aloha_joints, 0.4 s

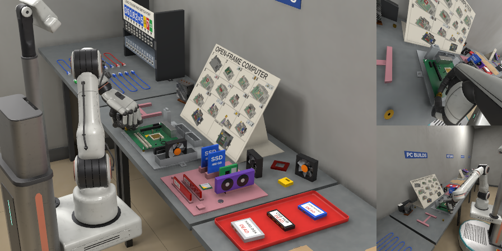R joints -64 18 100 -63 98 97, 389 381 821, 0 0 -100, 61 -79 0, 2, tips 25 48 155, 26 81 157, 9 62 102, -14 58 91, -30 57 81. Torso joints 326. Base. Camera -632 -1629 1888, 50 76 -42, 83 -55 0
[-1.117, 0.308, 1.753, -1.099, 1.713, 1.701, 0.02, 0.025, 0.048, 0.155, 0.026, 0.081, 0.157, 0.009, 0.062, 0.102, -0.014, 0.058, 0.091, -0.030, 0.057, 0.081, 0.326, 0.000, 0.000, 0.000]

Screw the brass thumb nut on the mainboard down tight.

[-1.117, 0.308, 1.752, -1.098, 1.714, 1.700, 0.05, 0.015, 0.046, 0.155, 0.034, 0.083, 0.157, 0.009, 0.062, 0.101, -0.014, 0.058, 0.090, -0.030, 0.058, 0.081, 0.326, 0.000, 0.000, 0.000]
